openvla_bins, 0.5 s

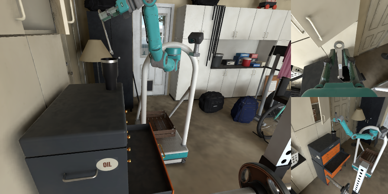R -202 -390 715, -93 30 23, 14 -28 95, 25. Camera 1540, 2 -91 -40

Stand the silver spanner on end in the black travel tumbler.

115 126 137 151 122 136 0
